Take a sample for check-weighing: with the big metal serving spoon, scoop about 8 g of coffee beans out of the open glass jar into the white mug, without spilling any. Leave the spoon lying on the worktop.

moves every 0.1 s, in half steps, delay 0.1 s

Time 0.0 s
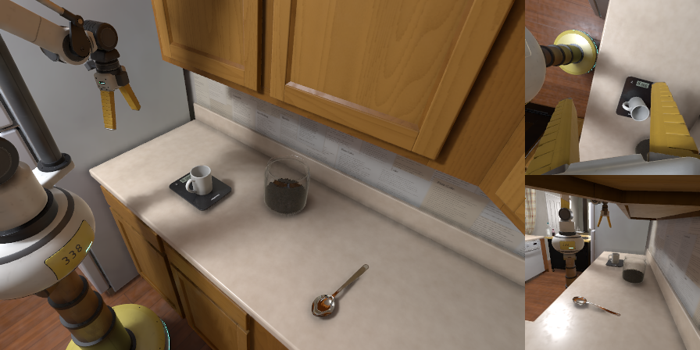C541 R389628467500600500525500597111e347508386

hold
R500504500
R500510500e500510500
R500522500e499524498
R500532500e499536498
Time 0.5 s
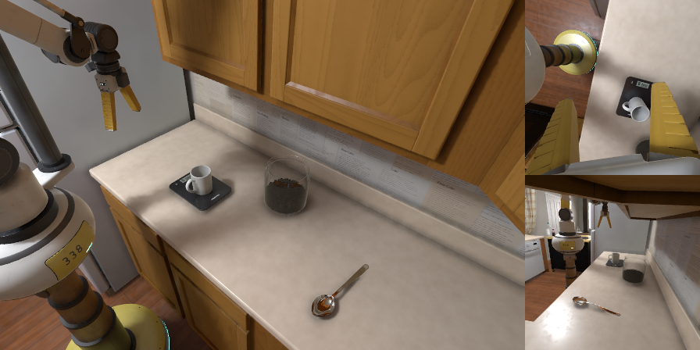C541 R389629467500600500525500597111e347508386

R500542500e500542500
R500550500e501544504
R500556500e503544509
R500548500e502542506
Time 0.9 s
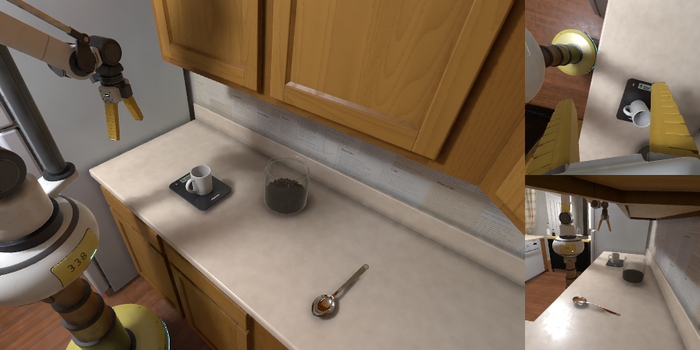C541 R389639467500600500525500597111e348517386

R500542500e500542500
R500542500e500542500
R500540500e499542498
R500540500e499540498
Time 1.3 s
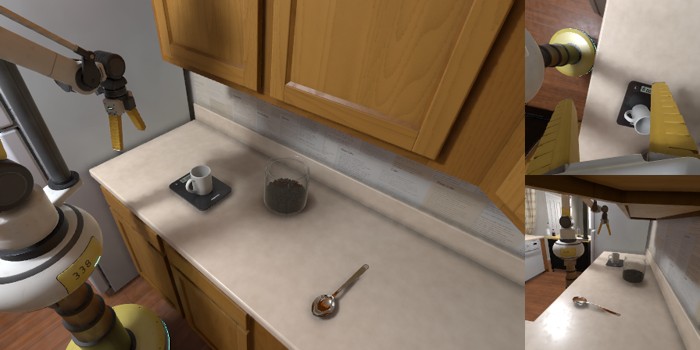C541 R389649467500600500525500597111e348526387

R500540500e499540498
R500538500e499540498
R500540500e499540498
R500540500e499542498
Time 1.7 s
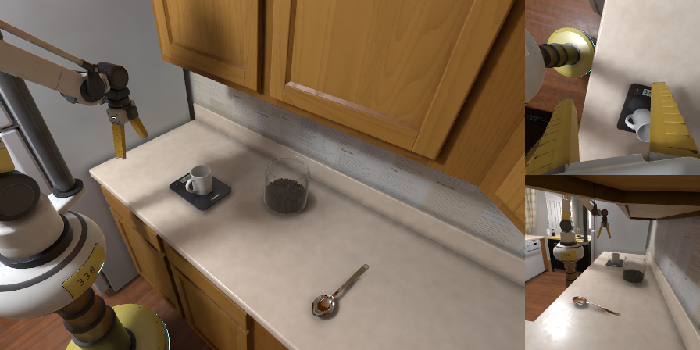C541 R389657467500600500525500597111e348534387

R500540500e499542498
R500540500e499542498
R500542500e500542500
R500544500e500544500
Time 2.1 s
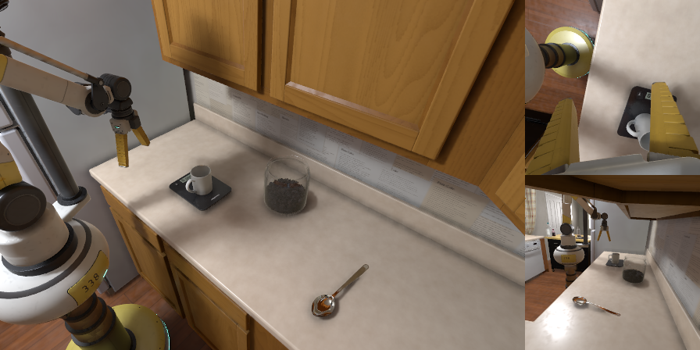C541 R389666467500600500525500597111e348543387

R500544500e500544500
R500542500e500544500
R500540500e499544498
R500534500e498542494
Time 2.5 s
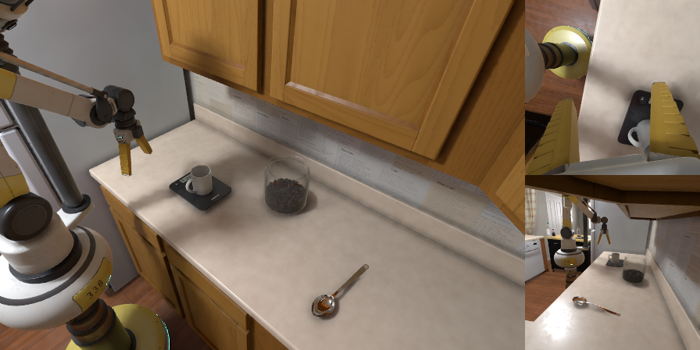C541 R389675467500600500525500597111e348552387

R500526500e497536493
R500514500e498520494
hold
hold
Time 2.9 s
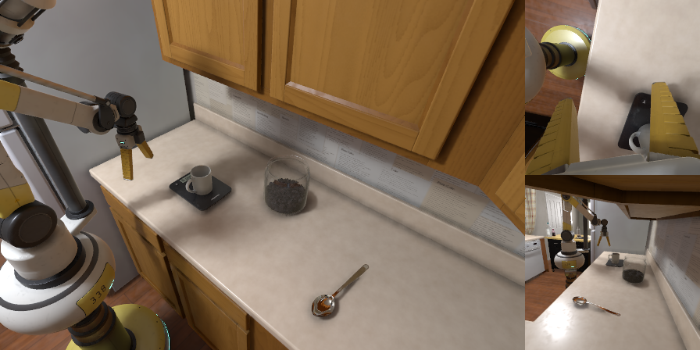C541 R389679467500600500525500597111e347560385

R514502491499498498460
R532504477499496498460
R557508459500492496460
R578510445499488492500
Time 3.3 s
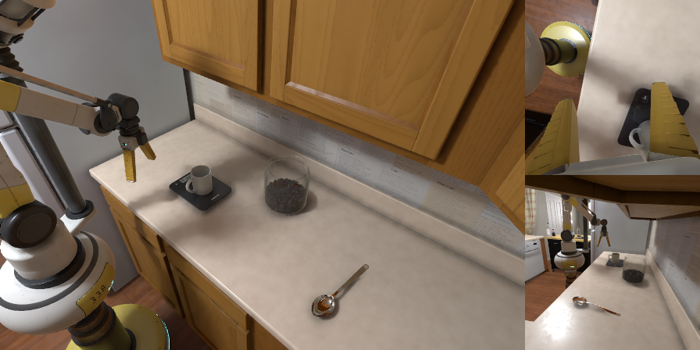C541 R393680464501600500523500597111e347559385

R595510435498484488500
R608512428496482489460
R611512426498482488463
R611512426497482486500
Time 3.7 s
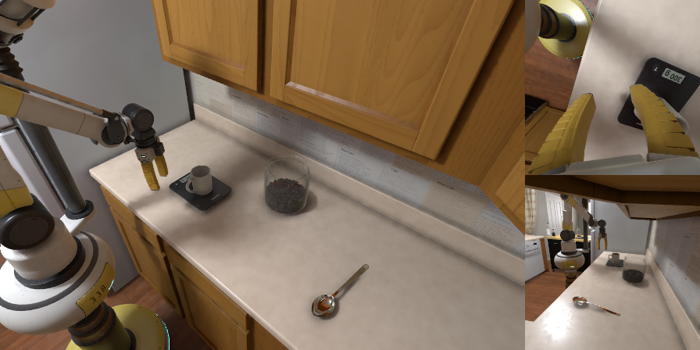C541 R413682450506600500512499599053e348559385

R611512425497482486500
R612512424497482486500
R609512427498484488500
R611512425500482487500
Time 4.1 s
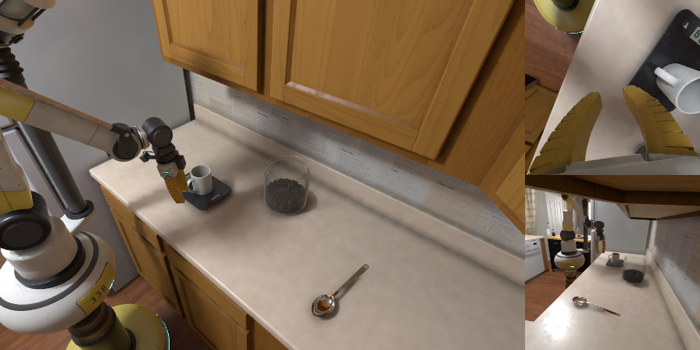C541 R436685435514599501499499600036e353560386

R611512425500482487500
R611510425499482485500
R609510427499482485500
R613512426500482487500
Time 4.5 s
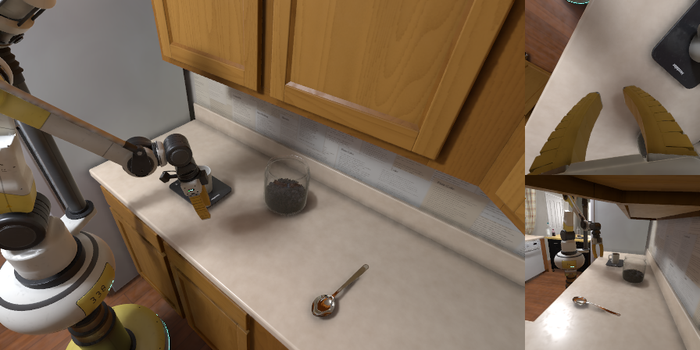C541 R459687419521598505486498599036e363561387

R613512426500482487500
R611512426500482487500
R607512426502484489500
R612512424502482489500
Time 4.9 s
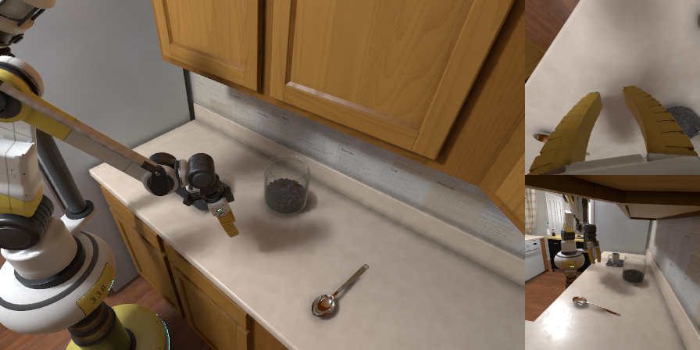C541 R482689404527596509472499596036e377565386

R613512426502482489500
R610510429502482489500
R608510428502482489500
R609512427502482489500
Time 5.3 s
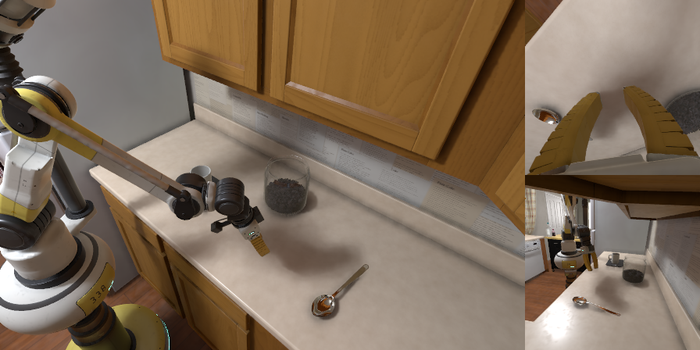C541 R505692388532593515460499592036e393573380

R609512427504482488500
R609512427505482490500
R609512427505482490500
R608512428505482490500
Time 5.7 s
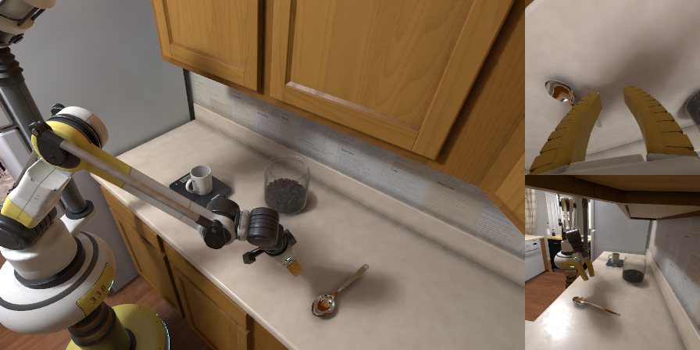C541 R528694372535591523448499585036e408584372

R603510432505484490500
R589510441505486490500
R569508455503488490500
R545504472502494493500
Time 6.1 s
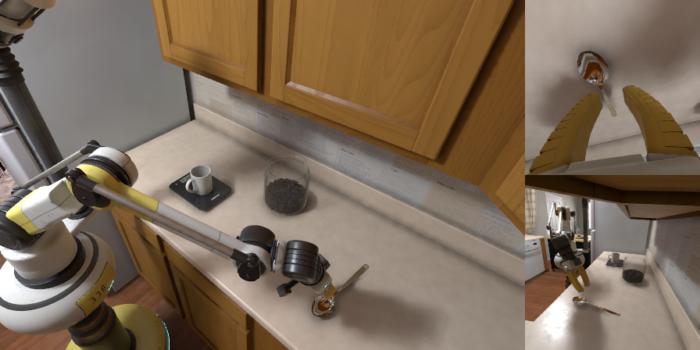C541 R547696358537588531438499578036e421602363

R522500490500498496500
R507500497
hold
hold
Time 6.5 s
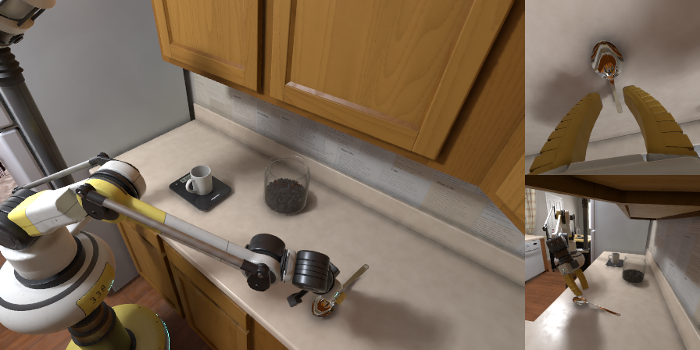C541 R552697356538587532436500577036e425608361

R507508508501500497500
R516518515503500497500
R528534524506500493500
R535546532508500493500
R539550535507500491500
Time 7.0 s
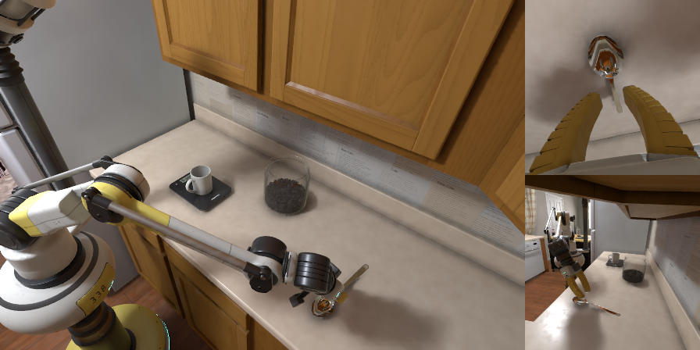C541 R555700359541585534436500577036e427612361

R539548535505500492500
R529540526504500494500
R519528516503500497464
R512518508
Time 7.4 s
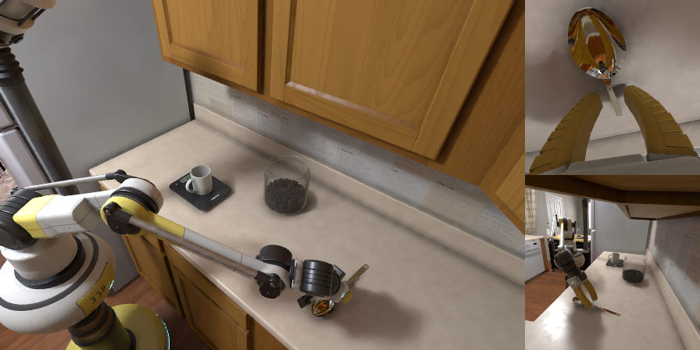C541 R562710365545581537436500577036e431623362

R507510506
hold
hold
R500500500
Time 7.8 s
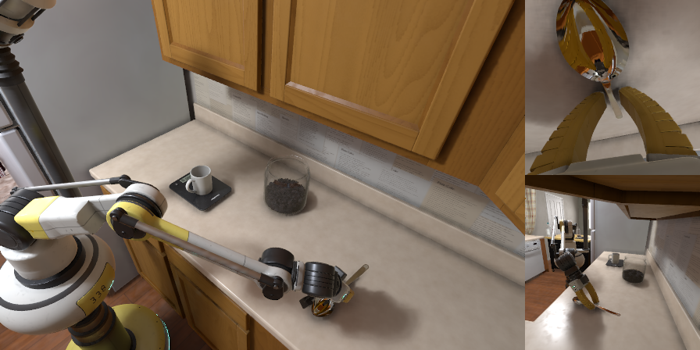C541 R564713367545581538436500577010e432626363

hold
hold
hold
R494500502500508500500
R489500504500516500500
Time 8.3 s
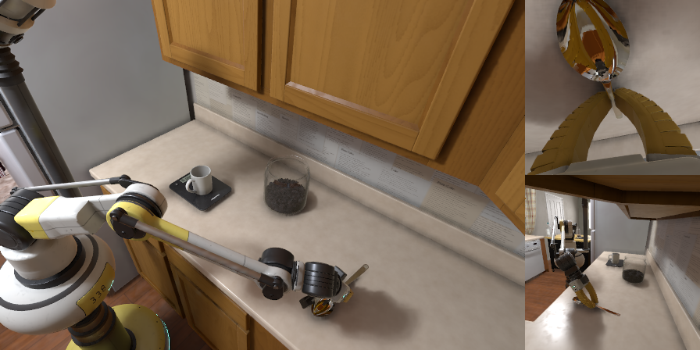C541 R564713367546581538436500577005e432626363

R479500508498530501500
R472500510499542503500
R464500513499550503500
R463500514500554500500
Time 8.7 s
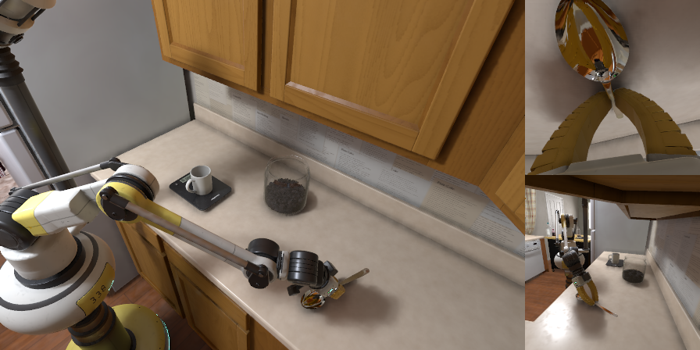C541 R559713368553581526457500590005e429615366

R461498515500556500500
R461500517498558501500
R463500516499558503500
R463500516499558503500
